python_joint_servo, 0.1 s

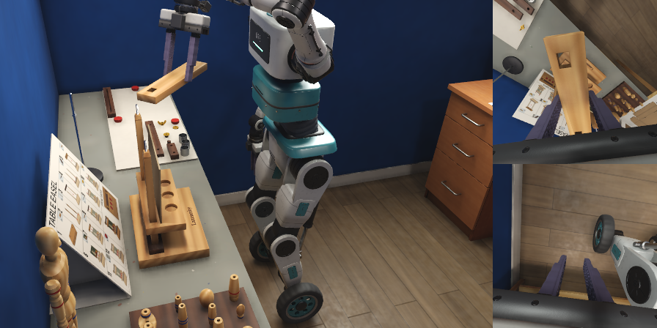R joints -40 26 -16 76 -163 31 14, 20 -341 467, 0 0 -100, 0 100 0, 36. L joints 147 34 -120 96 -65 97 97, 463 247 1227, 22 25 -94, -75 66 0, 55. Torso joints 395. Base. Camera 661 1472 1728, -26 -80 -54, -95 30 3
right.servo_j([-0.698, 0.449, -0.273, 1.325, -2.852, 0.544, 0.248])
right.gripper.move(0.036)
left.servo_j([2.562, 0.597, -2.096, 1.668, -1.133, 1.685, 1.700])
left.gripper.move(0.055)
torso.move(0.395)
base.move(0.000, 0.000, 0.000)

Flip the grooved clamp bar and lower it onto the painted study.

right.servo_j([-0.698, 0.449, -0.273, 1.326, -2.853, 0.545, 0.250])
left.servo_j([2.578, 0.606, -2.136, 1.653, -1.136, 1.726, 1.808])
left.gripper.move(0.045)
